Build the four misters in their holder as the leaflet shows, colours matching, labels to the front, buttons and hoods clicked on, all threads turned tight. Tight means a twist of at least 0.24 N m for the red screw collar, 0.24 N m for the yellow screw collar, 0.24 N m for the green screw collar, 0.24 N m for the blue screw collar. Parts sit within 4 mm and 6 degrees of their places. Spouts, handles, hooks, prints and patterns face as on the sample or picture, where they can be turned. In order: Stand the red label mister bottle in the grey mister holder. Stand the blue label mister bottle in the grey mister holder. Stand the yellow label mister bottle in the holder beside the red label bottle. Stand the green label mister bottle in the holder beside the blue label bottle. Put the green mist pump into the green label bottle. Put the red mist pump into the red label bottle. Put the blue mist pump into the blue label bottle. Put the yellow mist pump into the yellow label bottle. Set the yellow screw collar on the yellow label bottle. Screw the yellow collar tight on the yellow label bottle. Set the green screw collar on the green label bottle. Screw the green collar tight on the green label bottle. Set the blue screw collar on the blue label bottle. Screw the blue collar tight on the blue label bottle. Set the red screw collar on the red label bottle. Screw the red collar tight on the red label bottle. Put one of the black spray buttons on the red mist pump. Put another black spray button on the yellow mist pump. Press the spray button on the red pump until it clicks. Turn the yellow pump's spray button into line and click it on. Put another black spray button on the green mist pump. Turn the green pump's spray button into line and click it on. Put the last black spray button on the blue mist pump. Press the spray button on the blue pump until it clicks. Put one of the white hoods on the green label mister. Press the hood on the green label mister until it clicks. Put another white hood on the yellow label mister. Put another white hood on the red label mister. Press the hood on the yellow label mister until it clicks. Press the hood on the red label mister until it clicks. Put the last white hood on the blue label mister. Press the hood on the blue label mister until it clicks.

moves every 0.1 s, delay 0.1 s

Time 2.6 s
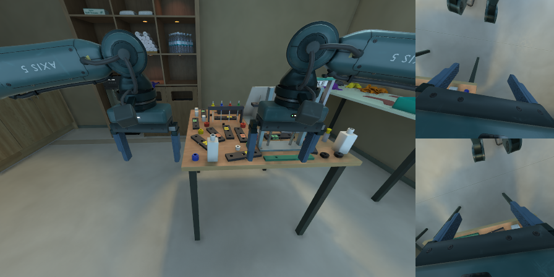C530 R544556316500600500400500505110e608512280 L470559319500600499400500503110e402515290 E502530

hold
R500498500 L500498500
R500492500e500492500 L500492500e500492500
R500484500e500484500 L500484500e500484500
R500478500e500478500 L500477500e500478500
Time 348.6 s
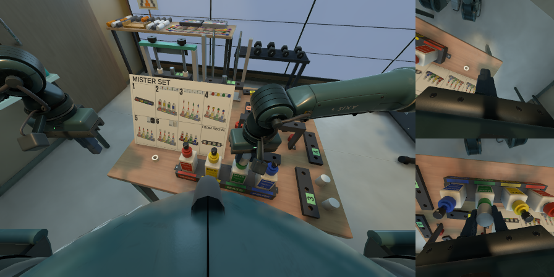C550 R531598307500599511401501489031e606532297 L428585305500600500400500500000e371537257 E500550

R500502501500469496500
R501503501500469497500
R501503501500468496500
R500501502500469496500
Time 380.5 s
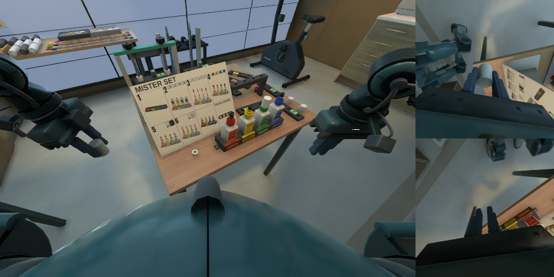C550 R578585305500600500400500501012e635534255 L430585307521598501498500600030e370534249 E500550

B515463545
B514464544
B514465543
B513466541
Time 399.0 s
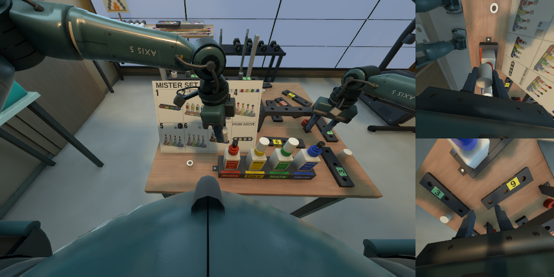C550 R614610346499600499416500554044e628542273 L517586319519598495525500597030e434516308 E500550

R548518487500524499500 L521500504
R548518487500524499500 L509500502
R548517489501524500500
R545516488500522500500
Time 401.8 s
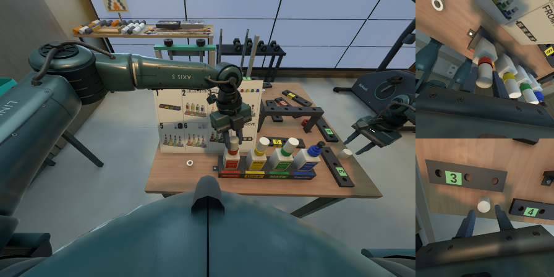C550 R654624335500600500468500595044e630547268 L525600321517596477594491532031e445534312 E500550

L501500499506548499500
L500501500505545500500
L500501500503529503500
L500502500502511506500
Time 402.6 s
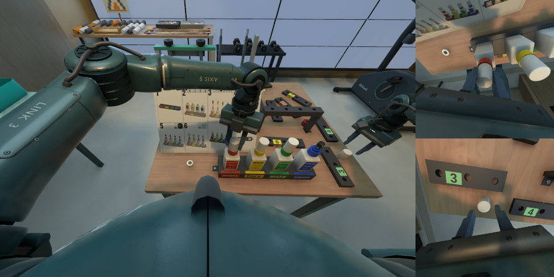C550 R654624336500600500468500595044e630547268 L525600321492598482589499455031e458534312 E500550

L500502501500499500513
hold
L500501500
hold
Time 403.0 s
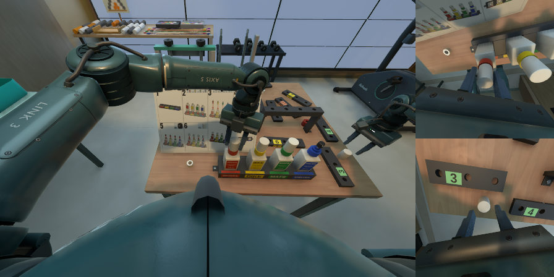C550 R654624335500600500468500595044e630547268 L525601321491598482590500456041e458534311 E500550

L500499500501500500500
L500495500503500499500
L500490500505500497500
L500483501509500495500
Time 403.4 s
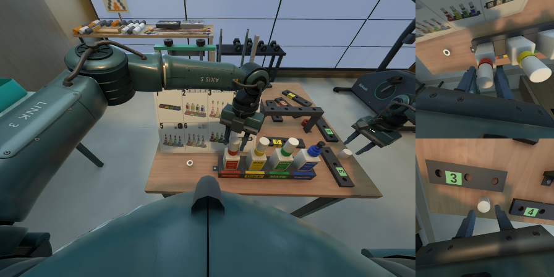C550 R654624335500600500468500595044e630547268 L525600321491598484590500455044e458533311 E500550

L500478501511500495500e486476498
L501480500510500495500e489479498
L501486500507500496500
L500493500504500498500
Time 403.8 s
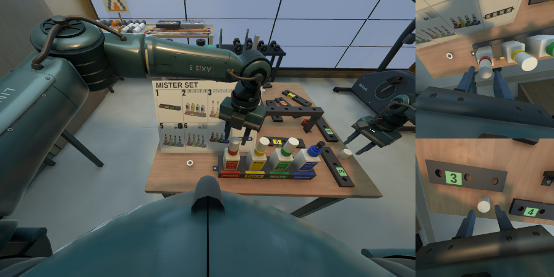C550 R654624336500600500468500595044e630547268 L525592321498600497590500456044e452525311 E500550

hold
hold
L500500500500500500468
hold
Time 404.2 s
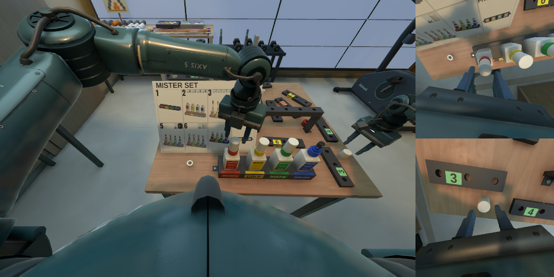C550 R654625336500600500468500595044e630547268 L525590321500600501590500456044e451524311 E500550

hold
hold
hold
hold
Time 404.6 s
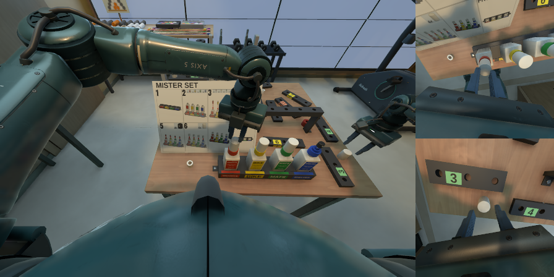C550 R654625336500600500468500595044e630547268 L525590321500600501590500456016e451524311 E500550

L500501501
L500503501
L500506500
L500507500
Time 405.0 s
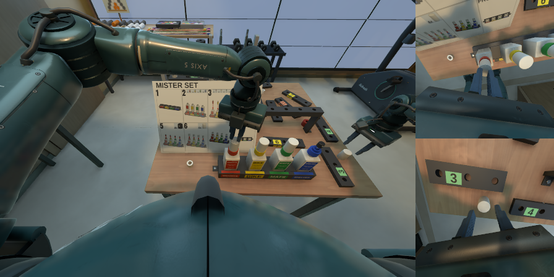C550 R654625336500600500468500595044e630547268 L525591321500600501590500456012e451524311 E500550

L500507500
hold
hold
hold
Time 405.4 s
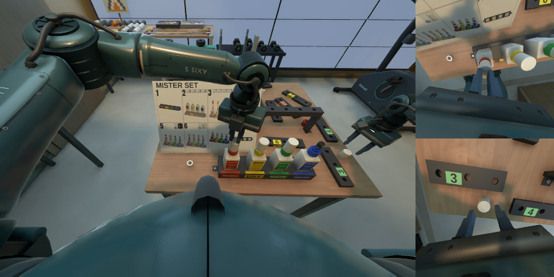C550 R654624336500600500468500595044e630547268 L525593321500600501590500456012e451525311 E500550

L500507500
L500511500
L500515500
L500518500
L500519500
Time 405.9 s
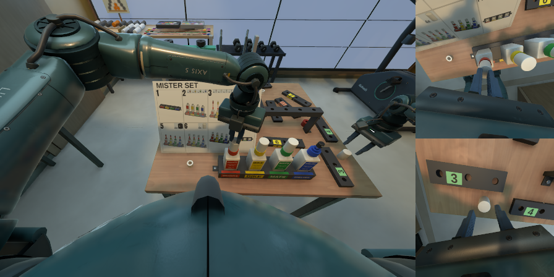C550 R654624336500600500468500595044e630547269 L525593322501600501590500456012e452526312 E500550

hold
hold
L500519500
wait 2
L500504500
R501502501 L500491500
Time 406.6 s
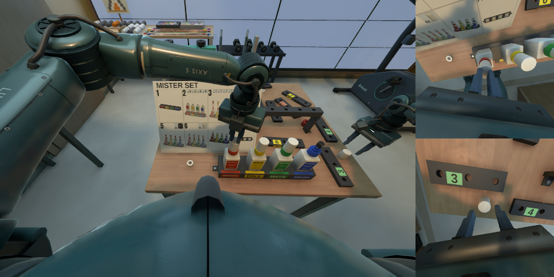C550 R654624336500600500468500595044e630547269 L525593322500600501590500456012e452526312 E500550

R500504500 L500484500500501500500
R500507499 L497481499500503500500
R500514499 L488484498500509500500
R500521500 L477486497500518500500
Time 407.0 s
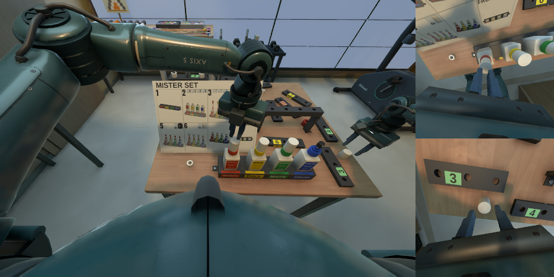C550 R654627335500600500468500595044e630547269 L524587321500600501588500453012e451523311 E500550

R499523500 L462491495500529500500
R500522499 L452496493500538501500
R500517500 L448500492500542501500
R500512500 L447502492500544501500
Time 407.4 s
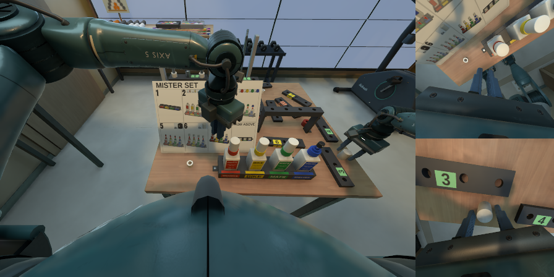C550 R654636335500600500468500595044e628551271 L508584319500600501559500419012e436522310 E500550

R500506500 L446502492500544501500
L446501492500543501500
L447501492500542501500e449504476
R500500500 L446502492500543501500
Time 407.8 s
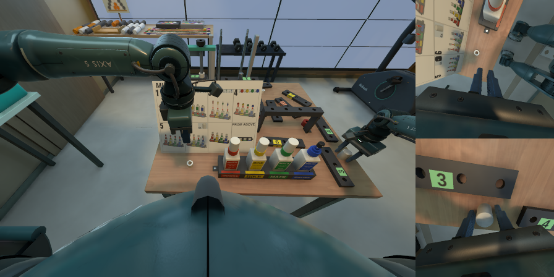C550 R654638335500600500468500595044e627553272 L485584315501600501500501400012e414525304 E500550

L447501492500543501500
L447501492500543502500
L447501492500543502500
L446501492500544501500
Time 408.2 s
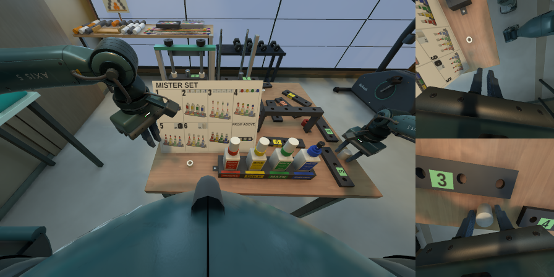C550 R654638335500600500468500595044e627553272 L463585312500600501442501418012e393528291 E500550

L446501492499544501500
L447501492500543502500
L451501493500540502500
L457501494500536501500
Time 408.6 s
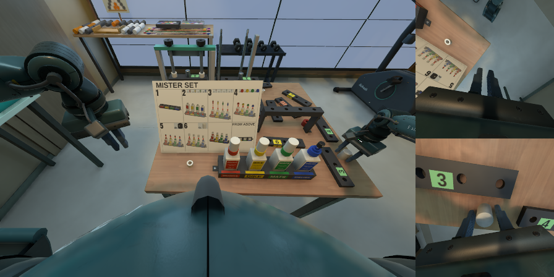C550 R654638335500600500468500595044e627553272 L441585308500600501405501467012e378533271 E500550

L469501496500527501500
R500500500500500500482 L480501497500517501500
L491500499500508501500
hold
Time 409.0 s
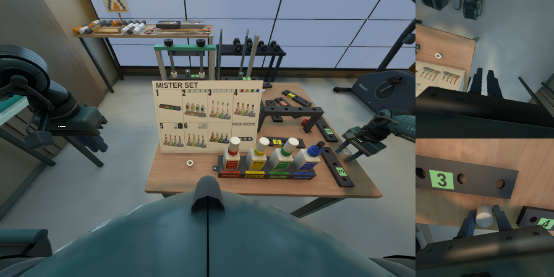C550 R654638335500600500468500595036e627553272 L429585307500600501400500501012e372536258 E500550

hold
hold
hold
R500493500
R500485500
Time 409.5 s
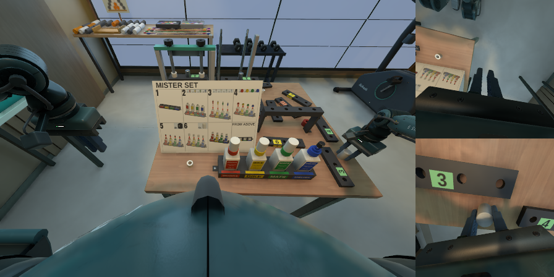C550 R654638335500600500468500595030e627553272 L429585307500600501400500502012e372536258 E500550

R499471500
R497459499
R490451497
R483450495
